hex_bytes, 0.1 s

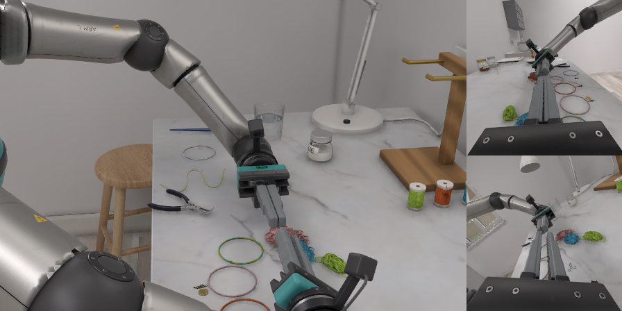R 73 429 632, -12 0 99, 76 64 10, 9. L 62 429 687, 12 -1 -99, -99 -1 -12, 0. Camera 510, 0 43 90, 100 0 0

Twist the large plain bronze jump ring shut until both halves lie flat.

7E18058378167ED801E12800800800800800800FE3
